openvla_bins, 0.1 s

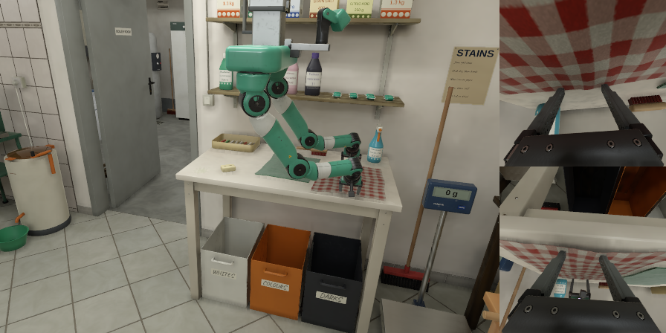R 462 114 1508, 20 47 86, -95 -13 29, 66. L 569 -15 1841, 19 48 85, -95 -14 29, 73. Base. Camera 666, 2 -93 -37

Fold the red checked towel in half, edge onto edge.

128 128 128 128 128 128 191 128 128 128 128 128 128 213 128 128 128
